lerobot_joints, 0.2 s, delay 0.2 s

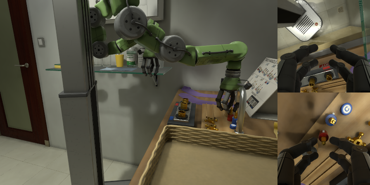R joints -10 12 36 45 142 114 -45, 564 -112 61, -1 0 -100, -95 -30 1, 24, tips 18 -20 147, 18 20 146, -18 20 146, -18 -20 146. L joints -10 -60 56 122 75 -165 -50, 244 170 190, 0 0 -100, 70 71 0, 24, tips 18 20 147, 18 -20 147, -18 -20 147, -18 20 147. Torso joints 838. Base. Camera 92 -827 345, 8 96 -26, 100 -8 -1
{"right_j1.pos": -10.0, "right_j2.pos": 12.2, "right_j3.pos": 36.1, "right_j4.pos": 44.6, "right_j5.pos": 142.5, "right_j6.pos": 114.0, "right_j7.pos": -45.1, "right_grip.pos": 19, "right_thumb_x.pos": 18.3, "right_thumb_y.pos": -20.0, "right_thumb_z.pos": 146.7, "right_index_x.pos": 18.4, "right_index_y.pos": 19.9, "right_index_z.pos": 146.5, "right_middle_x.pos": -18.4, "right_middle_y.pos": 20.0, "right_middle_z.pos": 146.5, "right_ring_x.pos": -18.4, "right_ring_y.pos": -20.1, "right_ring_z.pos": 146.3, "left_j1.pos": -9.9, "left_j2.pos": -59.9, "left_j3.pos": 56.0, "left_j4.pos": 122.2, "left_j5.pos": 74.9, "left_j6.pos": -164.8, "left_j7.pos": -49.8, "left_grip.pos": 19, "left_thumb_x.pos": 18.4, "left_thumb_y.pos": 19.9, "left_thumb_z.pos": 146.5, "left_index_x.pos": 18.4, "left_index_y.pos": -19.7, "left_index_z.pos": 146.9, "left_middle_x.pos": -18.4, "left_middle_y.pos": -19.7, "left_middle_z.pos": 146.9, "left_ring_x.pos": -18.4, "left_ring_y.pos": 19.7, "left_ring_z.pos": 146.9, "t1.pos": 837.7, "forward.pos": 0.0, "left.pos": 0.0, "turn_left.pos": 0.0}

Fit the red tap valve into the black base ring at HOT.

{"right_j1.pos": -9.9, "right_j2.pos": 12.0, "right_j3.pos": 36.2, "right_j4.pos": 44.8, "right_j5.pos": 142.5, "right_j6.pos": 113.9, "right_j7.pos": -45.1, "right_grip.pos": 14, "right_thumb_x.pos": 18.3, "right_thumb_y.pos": -16.0, "right_thumb_z.pos": 146.7, "right_index_x.pos": 18.4, "right_index_y.pos": 15.9, "right_index_z.pos": 146.5, "right_middle_x.pos": -18.4, "right_middle_y.pos": 16.5, "right_middle_z.pos": 146.5, "right_ring_x.pos": -18.4, "right_ring_y.pos": -17.1, "right_ring_z.pos": 146.3, "left_j1.pos": -9.9, "left_j2.pos": -59.9, "left_j3.pos": 56.0, "left_j4.pos": 122.2, "left_j5.pos": 75.0, "left_j6.pos": -164.8, "left_j7.pos": -49.8, "left_grip.pos": 19, "left_thumb_x.pos": 18.4, "left_thumb_y.pos": 20.3, "left_thumb_z.pos": 147.1, "left_index_x.pos": 18.4, "left_index_y.pos": -20.0, "left_index_z.pos": 147.0, "left_middle_x.pos": -18.4, "left_middle_y.pos": -20.0, "left_middle_z.pos": 147.0, "left_ring_x.pos": -18.4, "left_ring_y.pos": 20.1, "left_ring_z.pos": 147.0, "t1.pos": 837.7, "forward.pos": -0.2, "left.pos": 0.0, "turn_left.pos": 0.0}
